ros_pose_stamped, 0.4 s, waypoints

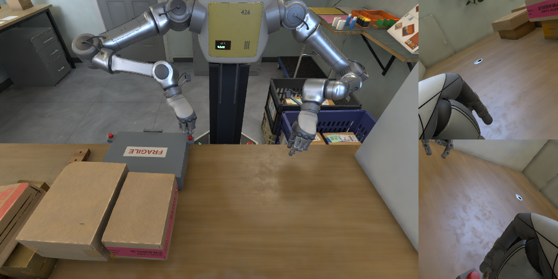R 477 -175 130, 0 0 -100, 81 59 0, 0, tips 23 51 88, 18 57 136, 6 48 86, -11 43 78. L 527 213 94, 13 -23 -96, -98 12 -16, 16, tips 15 -28 134, 16 -73 136, 7 -47 80, -11 -43 72. Base. Camera 1099 -71 682, -72 -3 -69, -3 100 -1
right_pose: {position: {x: 0.4771, y: -0.1747, z: 0.1297}, orientation: {x: -0.453, y: -0.891, z: -0.001, w: 0.000}}
right_gripper: {position: 0.0000}
right_thumb: {thumb_x: 0.0228, thumb_y: 0.0505, thumb_z: 0.0880}
right_index: {index_x: 0.0184, index_y: 0.0574, index_z: 0.1360}
right_middle: {middle_x: 0.0064, middle_y: 0.0476, middle_z: 0.0859}
right_ring: {ring_x: -0.0114, ring_y: 0.0429, ring_z: 0.0776}
left_pose: {position: {x: 0.5271, y: 0.2133, z: 0.0939}, orientation: {x: 0.651, y: -0.747, z: 0.131, w: 0.026}}
left_gripper: {position: 0.0160}
left_thumb: {thumb_x: 0.0149, thumb_y: -0.0280, thumb_z: 0.1339}
left_index: {index_x: 0.0165, index_y: -0.0732, index_z: 0.1355}
left_middle: {middle_x: 0.0068, middle_y: -0.0472, middle_z: 0.0802}
left_ring: {ring_x: -0.0107, ring_y: -0.0432, ring_z: 0.0715}
base: {forward: 0.0000, left: 0.0000, turn_left: 0.000}

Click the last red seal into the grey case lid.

right_pose: {position: {x: 0.4771, y: -0.1747, z: 0.1277}, orientation: {x: -0.455, y: -0.891, z: -0.001, w: -0.001}}
right_thumb: {thumb_x: 0.0220, thumb_y: 0.0480, thumb_z: 0.0867}
right_index: {index_x: 0.0183, index_y: 0.0518, index_z: 0.1350}
right_middle: {middle_x: 0.0064, middle_y: 0.0472, middle_z: 0.0805}
right_ring: {ring_x: -0.0103, ring_y: 0.0436, ring_z: 0.0710}
left_pose: {position: {x: 0.5272, y: 0.2126, z: 0.0941}, orientation: {x: 0.652, y: -0.746, z: 0.134, w: 0.023}}
left_gripper: {position: 0.0161}
left_thumb: {thumb_x: 0.0153, thumb_y: -0.0294, thumb_z: 0.1340}
left_index: {index_x: 0.0161, index_y: -0.0728, index_z: 0.1355}
left_middle: {middle_x: 0.0068, middle_y: -0.0472, middle_z: 0.0801}
left_ring: {ring_x: -0.0107, ring_y: -0.0430, ring_z: 0.0708}
base: {forward: -0.0002, left: 0.0004, turn_left: 0.001}
